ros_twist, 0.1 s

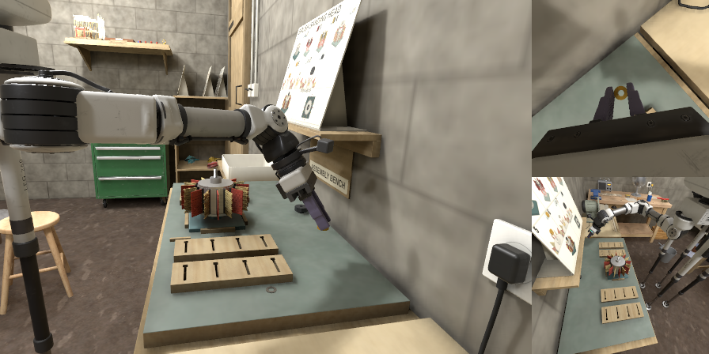R 854 -179 139, 51 -23 -83, -40 -92 1, 23. Base. Camera 632 -762 377, 17 96 -24, 99 -16 3

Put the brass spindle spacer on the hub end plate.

twist: {linear: {x: -0.137, y: 0.169, z: 0.161}, angular: {x: 0.00, y: 0.00, z: 0.00}}
gripper: {position: 0.000}
cmd_vel: {linear: {x: 0.000, y: 0.000}, angular: {z: 0.00}}
